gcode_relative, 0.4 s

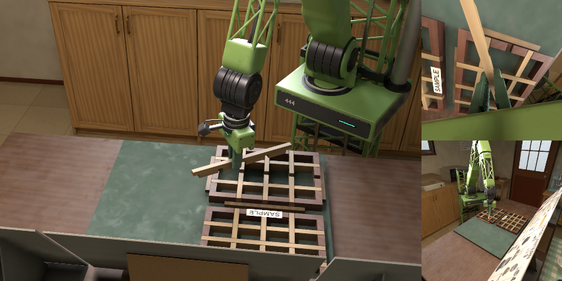R 641 30 76, 0 0 -100, -48 -88 0, 11. Camera 1513 613 954, -64 -48 -60, -61 80 0

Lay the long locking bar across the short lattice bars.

G91 G1 X-26.7 Y20.2 Z-0.3 A-0.5 B0.1 C-15.6 S0.1
